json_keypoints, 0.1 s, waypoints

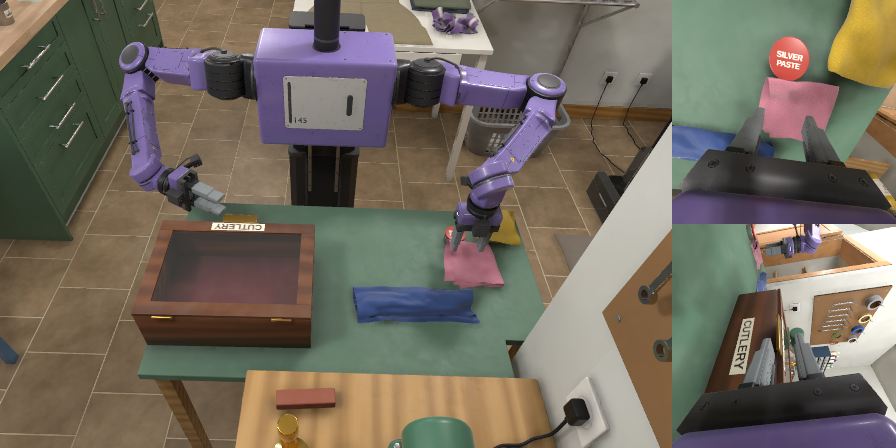R 339 -245 133, 45 89 -3, -3 5 100, 30. L 392 356 72, 0 0 -100, -1 100 0, 53. Base. Camera 1131 8 931, -68 2 -73, -1 100 4
{"right": {"points": [284.4, -351.9, 136.3, 339.8, -246.2, 108.2, 338.1, -244.0, 158.2]}, "left": {"points": [391.5, 355.7, 192.1, 391.5, 392.9, 72.3, 392.0, 319.5, 71.9]}, "base": [0.0, 0.0, 0.000]}

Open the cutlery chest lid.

{"right": {"points": [282.1, -349.0, 125.6, 340.4, -244.2, 100.0, 340.2, -243.8, 150.0]}, "left": {"points": [391.2, 356.0, 191.7, 391.0, 393.1, 71.9, 391.5, 319.6, 71.6]}}
